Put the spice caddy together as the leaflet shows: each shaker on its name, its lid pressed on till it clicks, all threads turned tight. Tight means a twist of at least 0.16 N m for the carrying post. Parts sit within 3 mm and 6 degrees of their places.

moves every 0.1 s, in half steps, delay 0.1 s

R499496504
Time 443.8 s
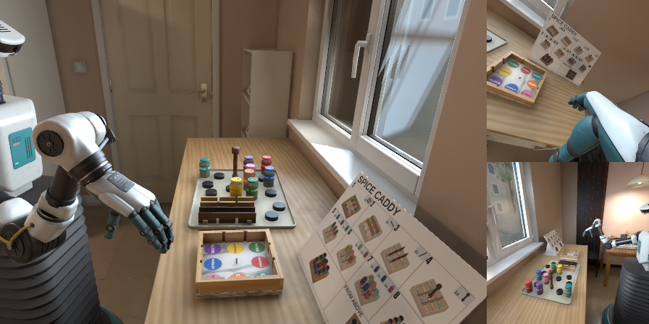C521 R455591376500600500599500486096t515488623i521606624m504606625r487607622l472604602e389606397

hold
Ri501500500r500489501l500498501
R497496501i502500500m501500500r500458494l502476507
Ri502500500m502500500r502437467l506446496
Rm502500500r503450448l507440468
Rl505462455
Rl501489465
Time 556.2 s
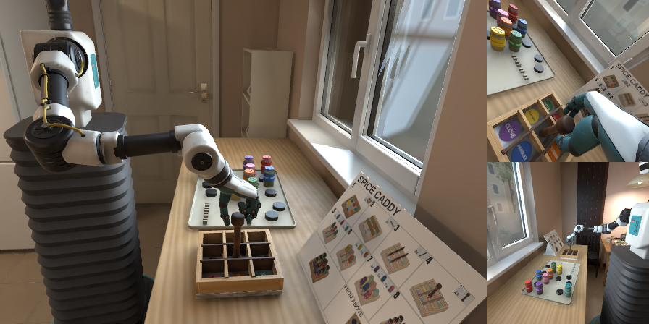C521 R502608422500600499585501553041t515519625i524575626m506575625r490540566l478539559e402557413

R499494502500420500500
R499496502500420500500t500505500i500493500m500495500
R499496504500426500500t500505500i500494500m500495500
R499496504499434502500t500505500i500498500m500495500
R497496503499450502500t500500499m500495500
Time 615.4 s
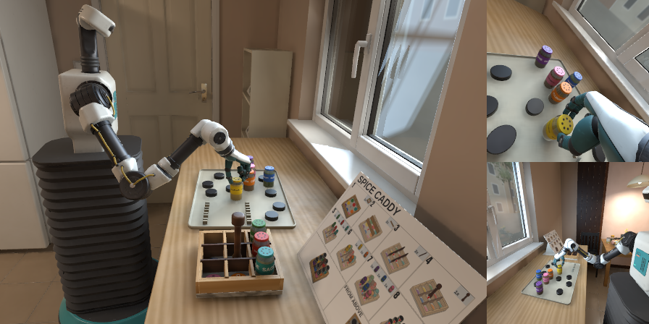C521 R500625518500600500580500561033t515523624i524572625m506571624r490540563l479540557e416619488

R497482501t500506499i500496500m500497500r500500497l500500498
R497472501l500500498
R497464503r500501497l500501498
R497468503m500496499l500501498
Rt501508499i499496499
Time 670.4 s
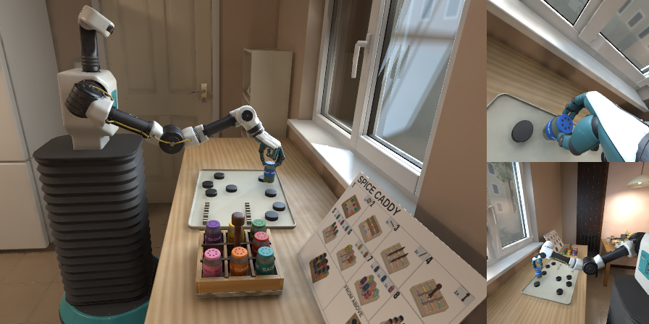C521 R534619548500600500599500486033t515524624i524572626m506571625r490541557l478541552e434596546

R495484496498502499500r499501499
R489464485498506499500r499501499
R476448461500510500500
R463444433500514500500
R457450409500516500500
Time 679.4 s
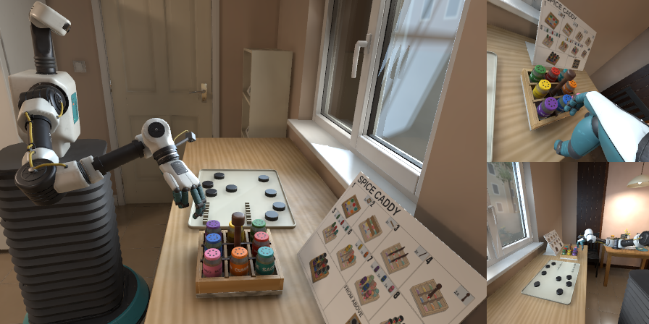C521 R469611438503600499574497433057t515511625i524583625m506583625r490540566l479539560e375591435

R498494574500472500500
R498494597500466500500
R500498609500462500500
R500498609500460500500
R499498604499460502500
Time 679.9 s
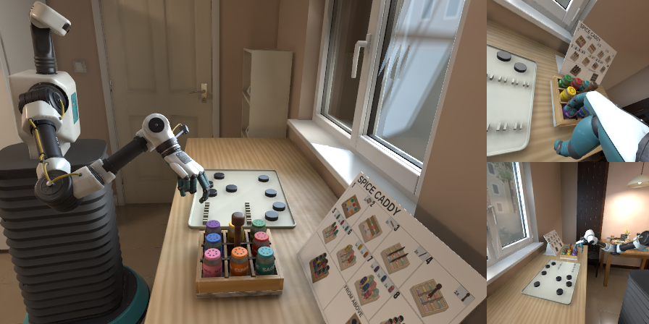C521 R469611460503600499590497456057t515511625i524583625m506583625r490540566l479539560e379603444

R499498600499462502500
R500500598502462501500
R498502596502460501500
R499504594500460500500
R500504592500460500500
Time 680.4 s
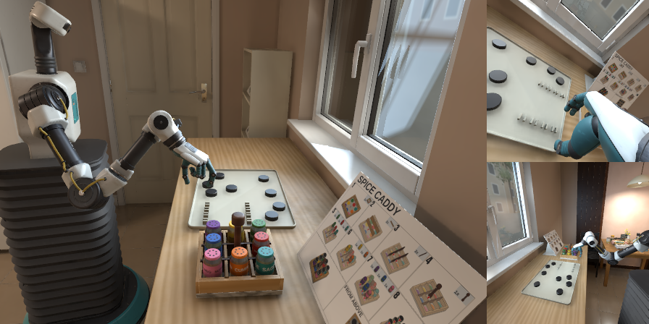C521 R469612485502600500600498490057t515511625i524583625m506583625r490540566l479539560e387617467

R498504591499460502500
R499506589499462502500
R499508589500462500500
R499510587500462500500
R499512587500460500500
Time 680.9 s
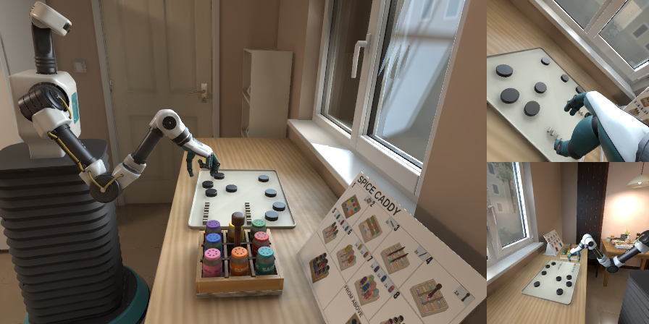C521 R469614508501600500597499525057t515511625i524583625m506583625r490540566l479539560e391622490

R499516589502460501500
R499518589502462501500
R501522588500462500500
R501532588500460500500
R501542584500460500500
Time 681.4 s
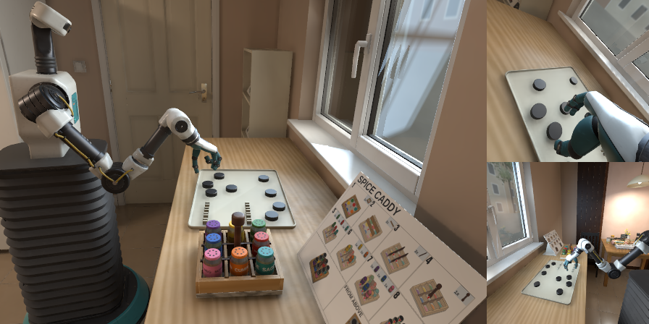C521 R470620531500600500582500558057t515511625i524583625m506583625r490540566l479539560e391622510

R499556570500462500500
R498568557500466500500
R498562533500476500500
R497544514501488498500
R497522501501496498500
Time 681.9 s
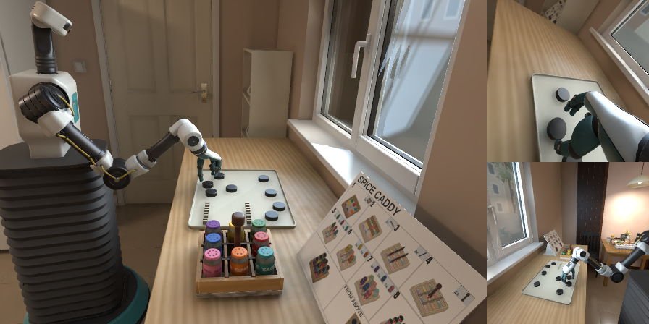C521 R470635545500600500562500578057t515511625i524583625m506583625r490540566l479539560e388622519

hold
hold
hold
R497504501
R496514500
R494518498
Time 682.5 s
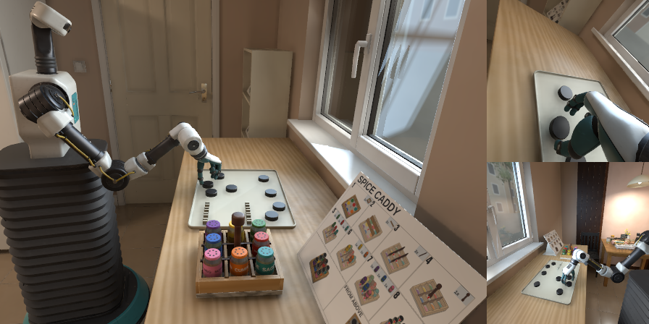C521 R470638545500600500561500579057t515511625i524583625m506583625r490540566l479539560e387624518

R496516499t500505500i500495500m500495500
R497510501
R497506501t500502500i500499500m500499500
Rt500506500i499497500m500498500r500500499l500500499
Rt500502500i500498500r500501500l501500500
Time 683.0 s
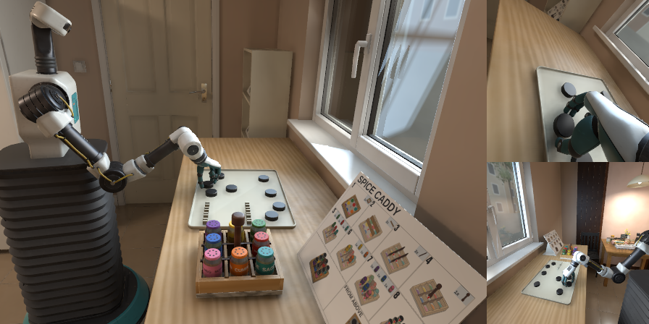C521 R470642545500600500562500579050t515515625i524579625m506579625r490540566l479539560e385625517

R499496502t500507499i500495500m500495499r500501498l500500498
Rt500504500i500495500m500495500r500500501l500500501
Rt500499500i500498500m500495500
Rt500503500m500499500r500500501l500500501
Rt500510498i499497499m500499499r500500498l500500498
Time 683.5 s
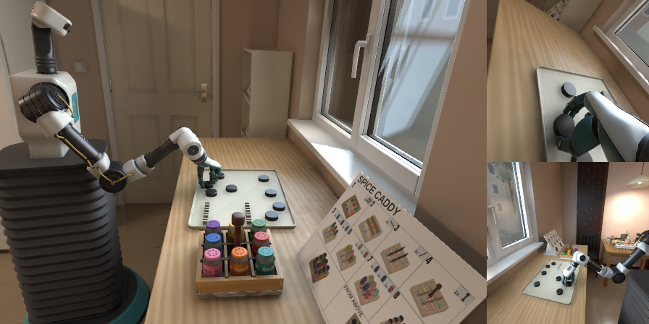C521 R470642545500600500562500579043t515517625i524575625m506574625r490540566l478539560e385625517

Rt501517497i499495499m500497499r500500497l501500497
R497494501t501515497i499494499m500495498r500500497
R497486501i499492499m500492498r500500497l501501497
R497478501r500500497
R497470501r500500497l500500498
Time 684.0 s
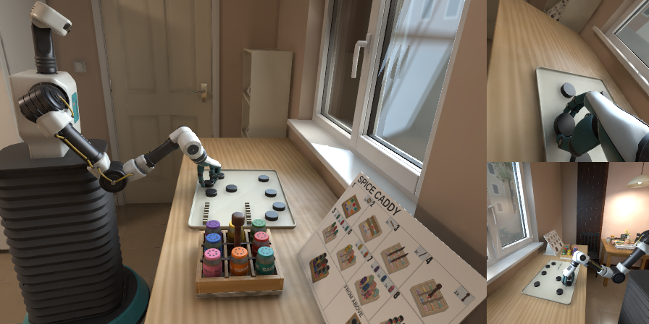C521 R470641545500600500562500579040t515521624i524576625m506576625r490540562l479540556e385625517

R497466501m500493499r500500497l500500498
R497476501
Rr500501497l500501498
hold
hold
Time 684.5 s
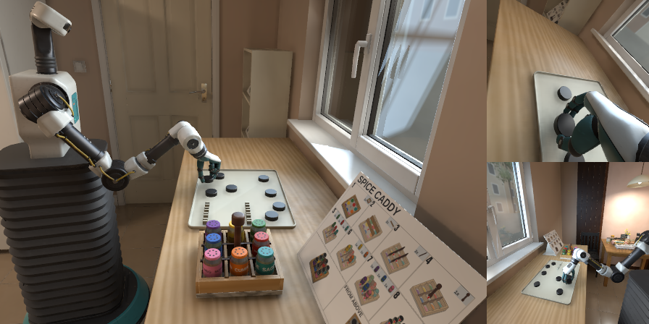C521 R470636545500600500562500579040t515520624i524575625m506575625r490541558l479541553e387623518

R499476491500504500500m500493498r500501499l500501498
R502456477500508500500
R504444448500514500500
R509446420500520500500r499501499
R511452402500524500500
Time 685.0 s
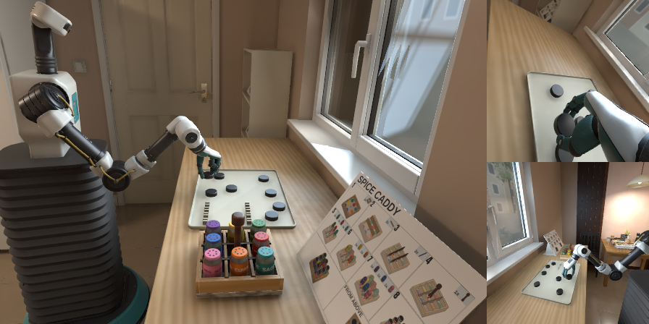C521 R471628537500600500567500574040t515520624i523575625m506575625r490542557l478542551e390622514

R511460395500524500500
R511466395498524499500
R511468395498526499500
R510470393499528502500
R510472393500528500500
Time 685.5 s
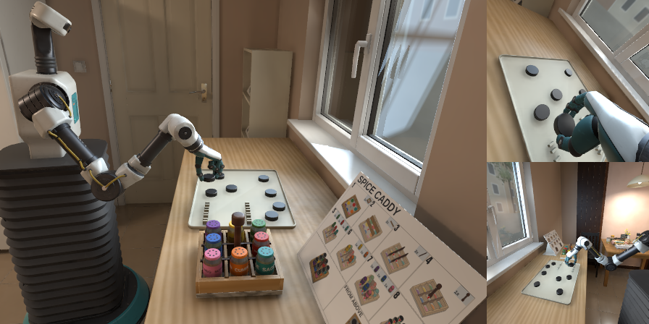C521 R475619510500600500582500557040t515520624i523575625m506575625r490542556l478542551e393619488

R512472393500528500500
R512474393500530500500
R510474393500532500500
R510474393498532499500
R510474393498532499500
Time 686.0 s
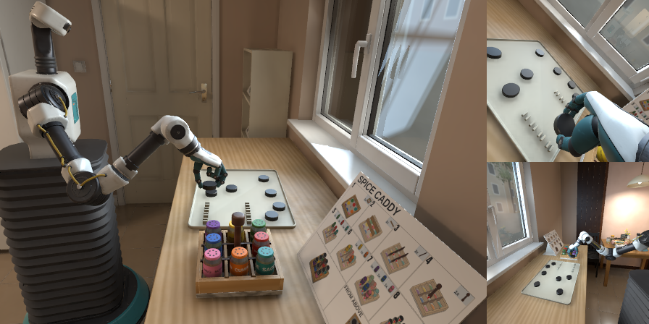C521 R478613481500600500594500533040t515520624i523575625m506575625r490542556l478542551e390609461

R512476393501532498500
R512476393501534498500
R510476393500534500500
R510474393498536499500
R510476393498534499500
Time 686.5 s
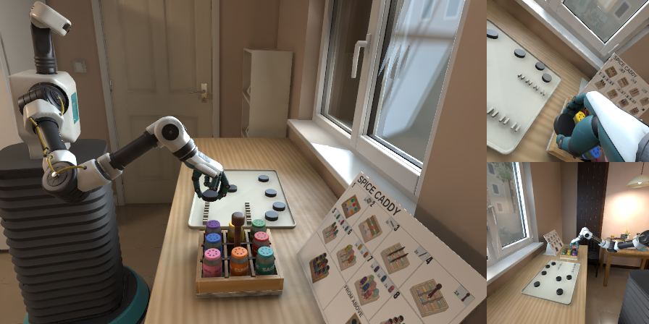C521 R482608452500600500600500503040t515520624i523575625m506575625r490542556l478542551e386596444

R510478393498534499500
R512478393498534499500
R513480392498536499500
R512484393498536499500
R511494395498534499500
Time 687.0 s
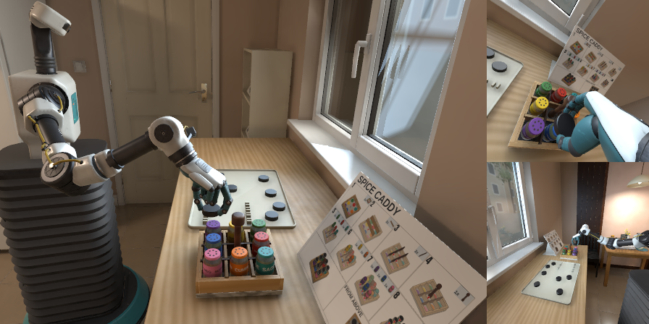C521 R485603424500600500596500472040t515520624i523575625m506575625r490542556l478542551e388588441

R510506404498532499500
R507520430498526499500
R504528461498518499500
R500528487498510499500
R498522499
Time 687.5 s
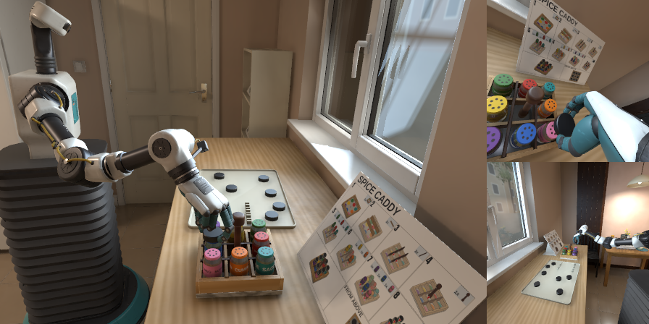C521 R488608404500600501587500450040t515520624i523575625m506575625r490542556l478542551e396585447

R497518503
R497514503
R495510502
R497506501
R497502501
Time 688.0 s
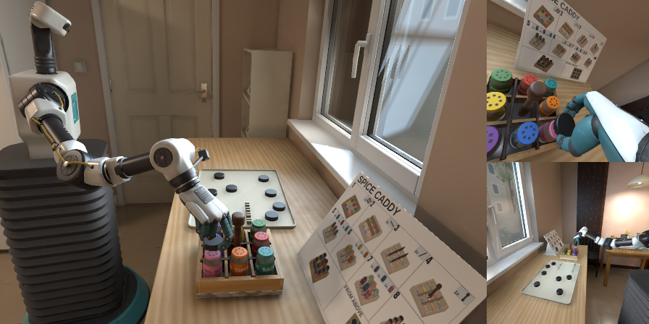C521 R488613404500600500586500450040t515520624i523575625m506575625r490542556l478542551e395587447

R497500503
hold
R495496502
hold
hold
hold
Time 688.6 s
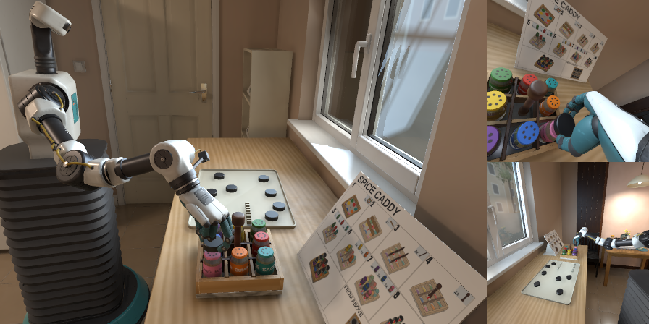C521 R488613404500600500587500450040t515520624i523575625m506575625r490542556l478542551e395588447

hold
hold
hold
R495496502
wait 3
R496502505t501524494i499487498m500488496r500500501l500500501
R493510506t503538487i499480495m499481493
R494518504t504541484i498478494m499479492
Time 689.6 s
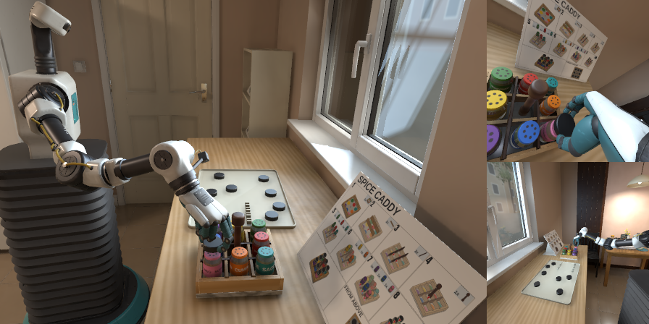C521 R488614405500600500587500450039t515520624i524574625m506575625r490542557l478542551e395588447

R495518502t504542483i497478494m500479492r500501499
R497518503m500479492
R497518503l501500499
R497520501t505542483
R497520501
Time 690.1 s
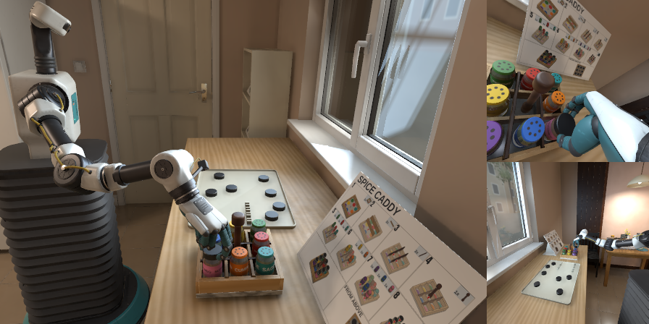C521 R487620405500600500587500450038t515521624i524574625m505574624r490543556l478542551e393590447

R497518501
R496528500
R497534501
R497538501
R497536501
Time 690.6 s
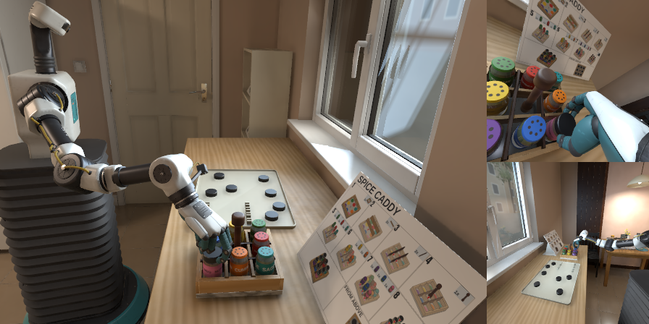C521 R488622405502600499587498450038t515521624i524574625m505574624r490543556l478542551e393591447

Rm500480494
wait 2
R497518503
R497510503t503533489i498483496m501485496
R497506503t501512498i499494499m500495499
R497502503t500499500i500501500m500501500
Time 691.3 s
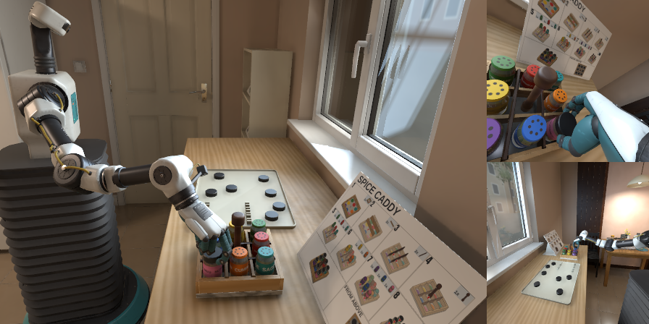C521 R488623405501600499587498450038t515521624i524574625m505573624r490543556l478542551e393591447

R496500505t500497500i500503500m500503500
Rt500496500i500505500m500505500
Rt500492500i499508500m501509501r500498503l500499504
Rt500494500i499505500m501507501r500497504l500499503
Rt500498500i499501500m501501501r500498506l501498505
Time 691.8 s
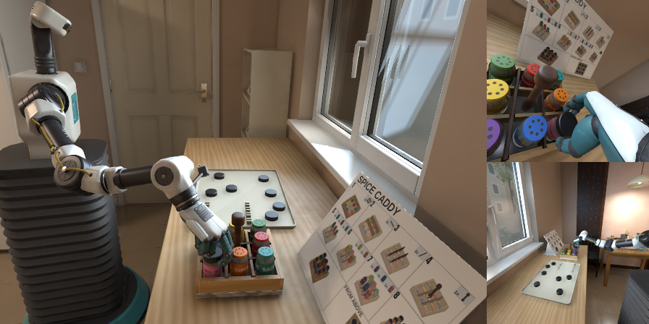C521 R488624405500600500587500450050t515515624i524580625m505580624r490543557l478541551e393592447

Rl500500503
R497492501l500500503
R497474501r500500502l500500502
R496450505t500498500i500502500m501502500r500500502
R491424514500496500500r500500502l500500501
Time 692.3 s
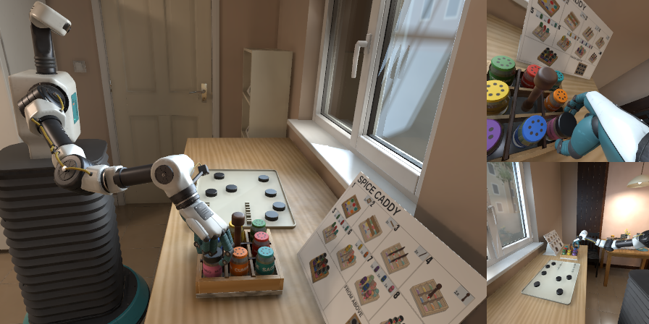C521 R488622405500600500587500450053t515513624i524581625m506581625r490540563l478540557e393591447

R483414528500492500500r500500502l501500501
R476418553500490500500m500501500r500500502
R470438581501488503500
R467460601501486503500l500499501
R468476608501486503500
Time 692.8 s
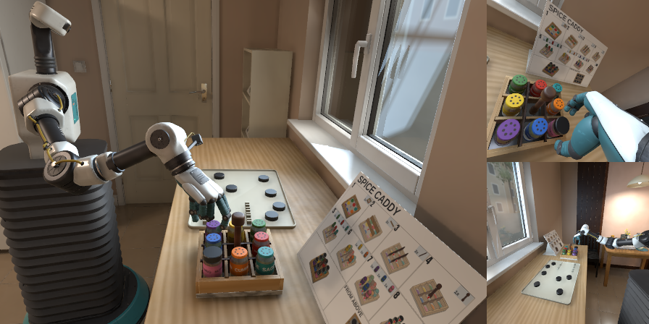C521 R484604415500600500590500456057t515511624i524583625m507583625r490540566l479540559e389587441

R471490611502486501500
R477498613502486501500
R479506614502486501500
R483512615504484501500
R484518611501484503500
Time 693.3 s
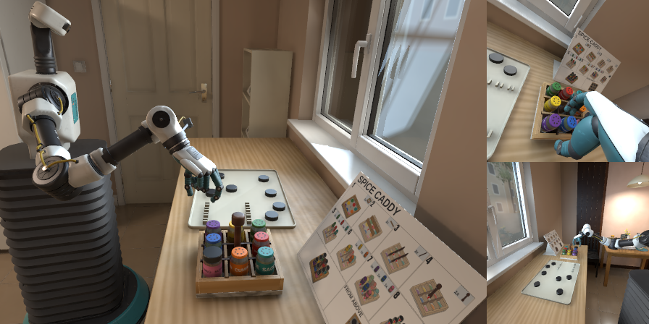C521 R477601443500600499595500467057t515511624i524583625m507583625r490540566l478539559e384592440

R487520610501484503500
R488522613500482500500
R490524612500482500500
R490528612500482500500
R494530609500484500500
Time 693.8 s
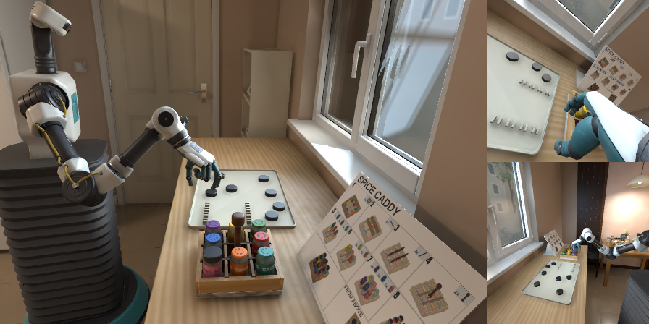C521 R474608472499600500598501482057t515511624i524583625m507583625r490540566l478539559e390609461

R494532607500484500500
R496536607500482500500
R499538606500482500500
R499542604500484500500
R502544603501486498500
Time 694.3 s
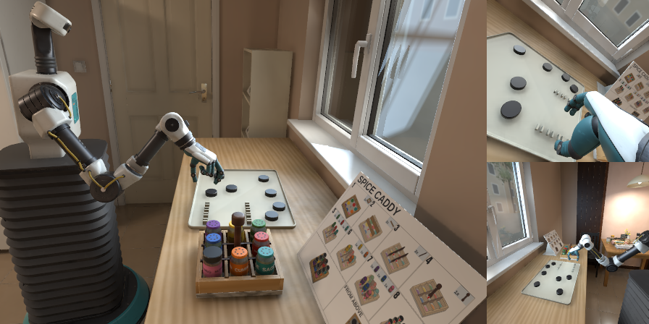C521 R474617500499600500600501498057t515511624i524583625m507583625r490540566l478539559e391622492

R503548599501486498500
R504556591500486500500
R503560578500486500500
R501552548501490498500
R499540519
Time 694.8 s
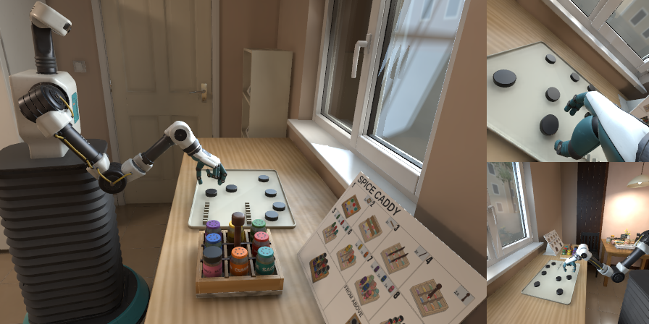C521 R475631524499600500599501510057t515511624i524583625m507583625r490540566l478539559e385625516

R499522504
hold
hold
hold
hold
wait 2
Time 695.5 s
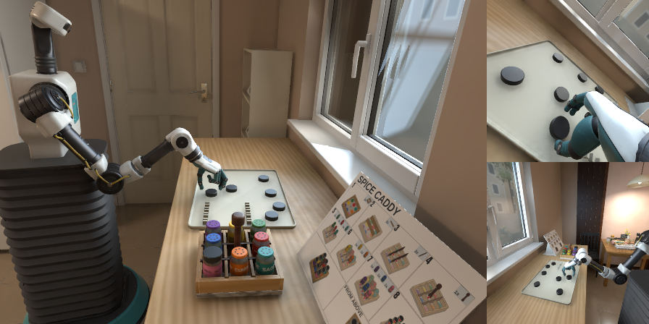C521 R475637527500600500599500512057t515511624i524583625m507583625r490540566l478539559e382627517

R500496500
hold
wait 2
R497506501
R497514501498500499500
R497518501
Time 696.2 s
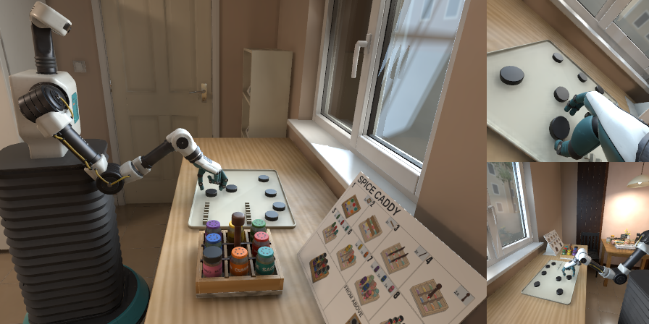C521 R476639526500600500599500512057t515511624i524583625m507583625r490540566l478539559e382627517

R497516501t500505500i500495500m500495500
R497512501
R498506499t500502500i500499500m500499500
Rt501506499i500497500m500498499r500500499l501500499
Rt500502500i500499500m500498500l501500500
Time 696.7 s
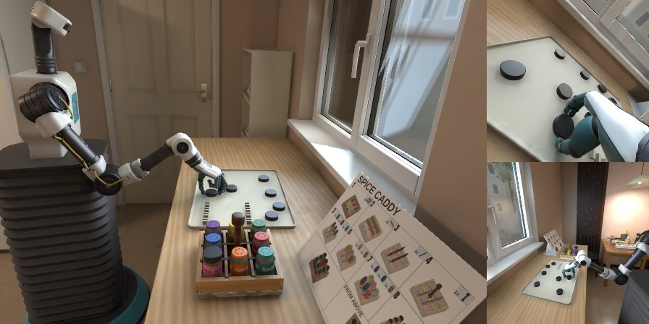C521 R476642526500600499599500512050t515515624i524579625m507579625r490540566l478539559e380628517

Rt501507500i500496500m500496500r500500498l500501498
Rt500503500i500496500m500496500r500500501l500500501
Rt500499500i500496500m500496500r500500501
Rt500503500i500499500m500499500l500500501
Rt501510499i500498500m500498500r500500498l500500498
Rt501516497i499496499m500496499r500500497l501500497
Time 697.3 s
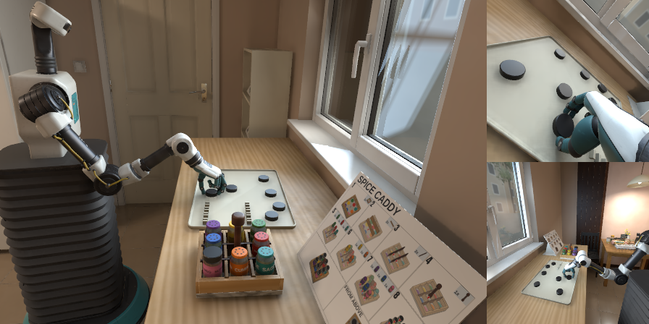C521 R476642526500600499599500512043t515517624i524575625m506575625r490540566l479539560e380628516

Rt501515497i499494499m500495498r500500497l501501497
R497488501t501514497i499492499m500492498r500500497l501501497
R497478501i499491499r500500497
R499468504r500500497l500500498
R497466503r500500497l500500498
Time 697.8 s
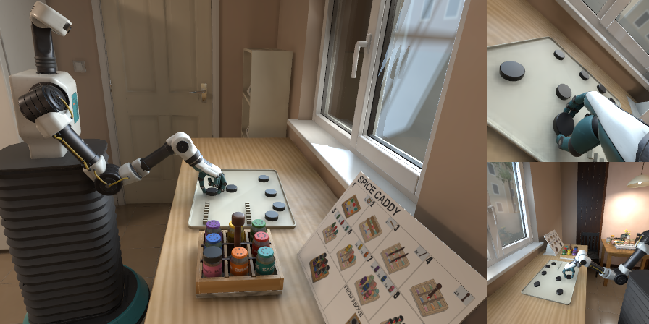C521 R476641526500600499599500512040t515520624i524576625m507575625r490540562l479540555e381627517

R497476501
Rr500501497l500501498
hold
hold
R499476491500502500500r500501499l500501499
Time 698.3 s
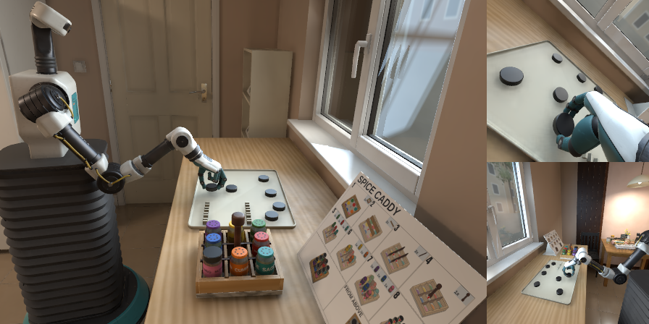C521 R476636526500600499599500512040t515520624i524576625m507575625r490541557l479541552e383626517

R503454475500506500500
R507440447500510500500
R508440422500514500500r499501499
R510442405500516500500
R509446401500518500500
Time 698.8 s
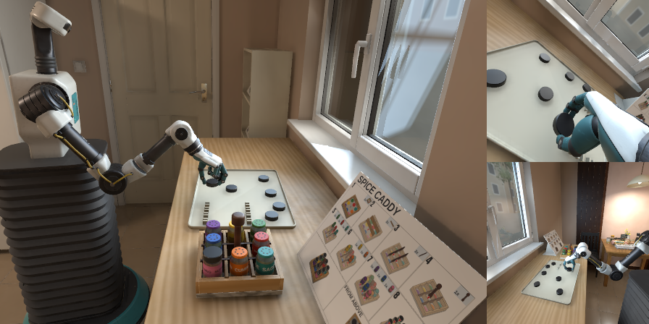C521 R477626516500600500600500506040t515520624i524576625m507575625r490542556l478542551e389624509

R509450397499520502500
R508454398499520502500
R507456396500522500500
R505458395500522500500
R506460393498524499500
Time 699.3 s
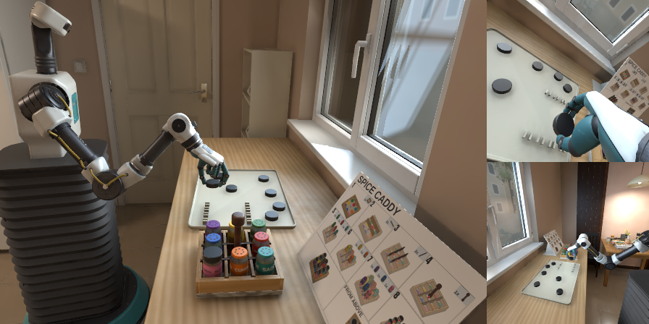C521 R480615489499600500599501488040t515520624i524575625m507575625r490542556l478542551e395617484

R506462393498524499500
R503466394501524498500
R502466392501526498500
R502470392500526500500
R504472393498526499500
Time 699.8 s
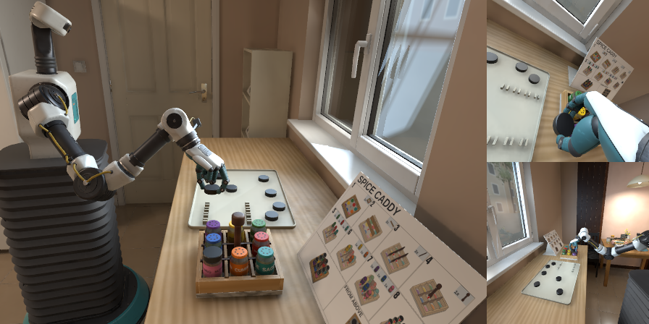C521 R482606461499600500594501466040t515520624i524575625m507575625r490542556l478542551e394605461

R505478391498526499500
R505484389498526499500
R509496390498528499500
R512508400499526497500
R512522428499520497500
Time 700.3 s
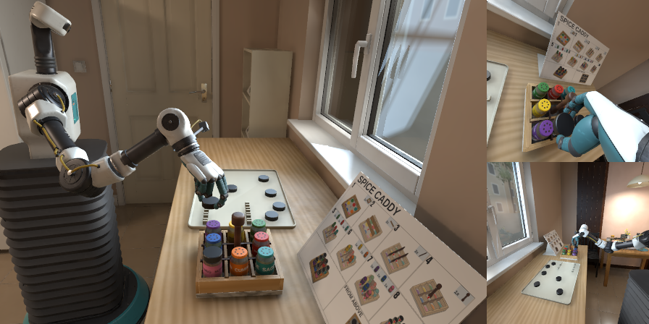C521 R484602431499600500584501445040t515520624i524575625m507575625r490542556l478542551e394594450

R508530456498514499500
R504530484498508499500
R499522497
R497518503
R497514503
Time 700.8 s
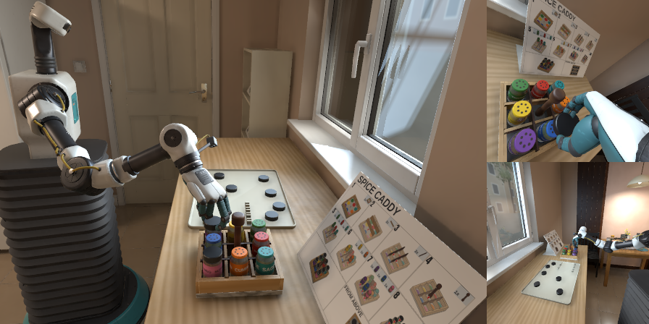C521 R486610420500600500577500436040t515520624i524575625m507575625r490542556l478542551e395594451

R497510503
R497506501
R497502501
R497500503
hold
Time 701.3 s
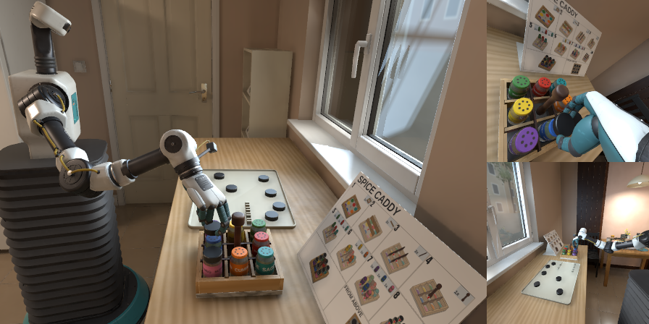C521 R486613420500600500577500436040t515520624i524575625m507575625r490542556l478542551e394595451

hold
R497496501
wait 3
R497504503t501525494i499487498m499488497r500500501
R499510504t503539486i498480495m499482494
R499516504t504542484i498478494m499480493r500501500
